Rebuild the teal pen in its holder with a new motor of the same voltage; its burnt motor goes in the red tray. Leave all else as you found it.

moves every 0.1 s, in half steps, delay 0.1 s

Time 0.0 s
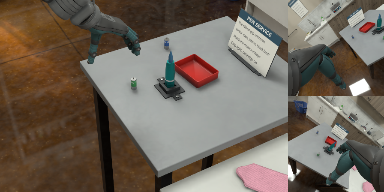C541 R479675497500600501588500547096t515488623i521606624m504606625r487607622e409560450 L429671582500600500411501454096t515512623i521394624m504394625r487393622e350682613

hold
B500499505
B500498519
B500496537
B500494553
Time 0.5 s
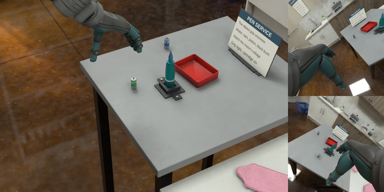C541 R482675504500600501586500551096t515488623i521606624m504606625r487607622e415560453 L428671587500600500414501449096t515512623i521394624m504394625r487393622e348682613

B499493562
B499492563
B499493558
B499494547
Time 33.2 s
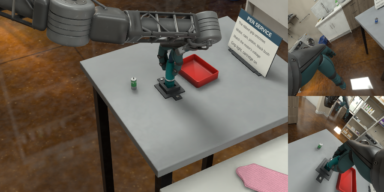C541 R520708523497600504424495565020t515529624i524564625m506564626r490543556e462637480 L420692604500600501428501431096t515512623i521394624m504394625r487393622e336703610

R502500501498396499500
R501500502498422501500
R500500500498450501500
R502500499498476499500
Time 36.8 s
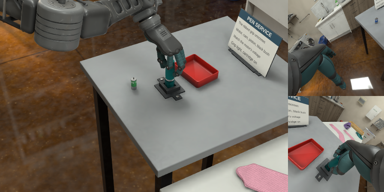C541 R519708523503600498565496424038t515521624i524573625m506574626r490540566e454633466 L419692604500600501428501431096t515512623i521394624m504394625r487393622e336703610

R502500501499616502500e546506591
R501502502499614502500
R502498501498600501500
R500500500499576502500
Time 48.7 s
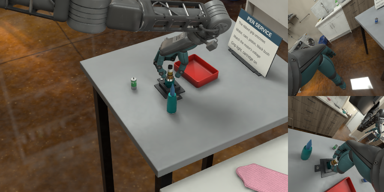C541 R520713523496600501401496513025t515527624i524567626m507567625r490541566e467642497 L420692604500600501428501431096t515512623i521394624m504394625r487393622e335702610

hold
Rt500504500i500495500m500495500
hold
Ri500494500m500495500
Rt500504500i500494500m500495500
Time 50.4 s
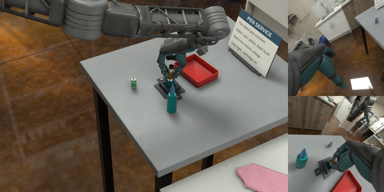C541 R520713523497600502414497550009t514534624i525557626m506558625r490541561e465642490 L420692604500600501428501431096t515512623i521394624m504394625r487393622e335702610

R498496499502614499500t503510497i498494498m500495498
R498496499502614499500t503511497i498493498r500501497
R498496499502612499500
R498496499502606499500
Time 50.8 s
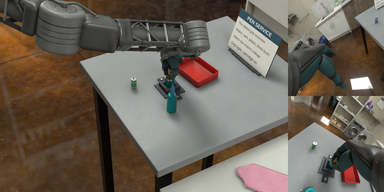C541 R520712522500600503488497599009t514534624i524558626m506558625r490542557e451633462 L419692604500600500428500431096t515512623i521394624m504394625r487393622e335702610

R498498499502600499500r500501499e445460439 Le500502500
R498498499502582499500
R496498501502562499500
R498498501500548500500
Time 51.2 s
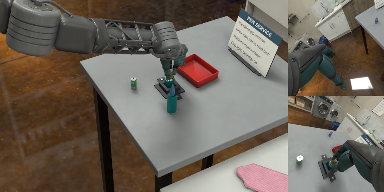C541 R519712522502600503547496588009t514534624i524558626m506558625r490542556e442626453 L419692604500600501428500431096t515512623i521394624m504394625r487393622e335703610

R499498502500544500500t503509497r500501500
R499498502500542500500t503508498i498494498m500496499
R498498501500542500500m500497499
R498498501500544500500
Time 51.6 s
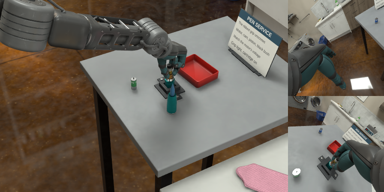C541 R519711522503600503571496570009t514533624i524558626m507558625r490543556e441622451 L420692604500600501428501431096t515512623i521394624m504394625r487393622e335703610

R498498501500544500500
R500498500500544500500t503510497m499496498e497506497
R500500500500542500500t503511497i499493498
R501500502500548500500t503510497e501522498
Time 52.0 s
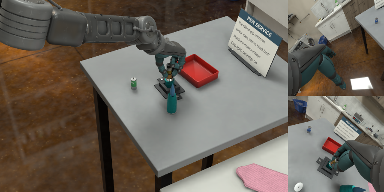C541 R519711523503600502588497548009t515533624i524558626m506557625r490543556e440622451 L420692604500600501428501431096t515512623i521394624m504394625r487393622e336703610

R501500502500566500500t503508498i499494498m500498499
R501498504499584498500
R501498502499598498500t503509497i498493497m500497499
R501496504500608500500t503510497
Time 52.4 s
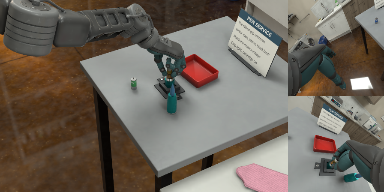C541 R519711523504600500600496499009t515533624i524558626m506558625r490543556e443627453 L419692604500600501428501431096t515512623i521394624m504394625r487393622e336703610

R501496504498614501500t503512496i498492497m500496498
R501496504498614501500e564536581
R501498504498614501500
R503496503498614501500
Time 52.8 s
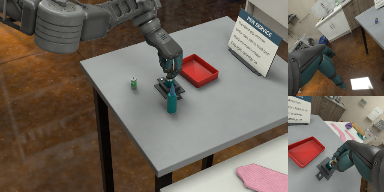C541 R520710523503600497559496419009t515534624i524558626m506557625r490543556e457636471 L419692604500600501428501431096t515512623i521394624m504394625r487393622e336703610

R501498502499612502500
R501498502499612502500e532520580
R501498502501594502500
R502498501500568500500
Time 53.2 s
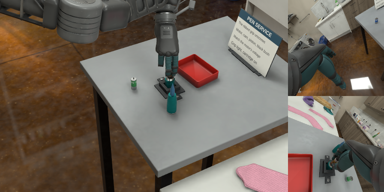C541 R520709524499600496486496401009t515534624i524558626m506557625r490543556e464640486 L420692604500600501428501431096t515512623i521394624m504394625r487393622e335703610

R500500500500538500500
Rt502510497m500497499
R500500500500502500500t502509497i498493497
hold
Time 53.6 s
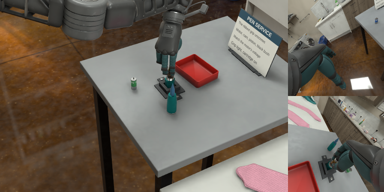C541 R520709523499600496469496405009t515534624i524558626m506557625r490543556e465642489 L420692604500600501428501431096t515512623i521394624m504394625r487393622e335703610

hold
Ri499493498
hold
hold
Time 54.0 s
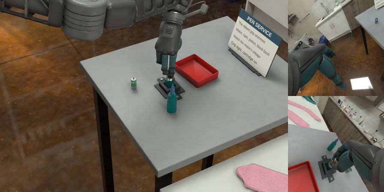C541 R520709523499600496469496405009t515534624i524558626m506557625r490543556e465642489 L419692604500600501428501431096t515512623i521394624m504394625r487393622e335703610

R500500500500482500500t502508498m500498499
R498500499501458498500
R497498497503426495500
R496496495504402493500t501509498
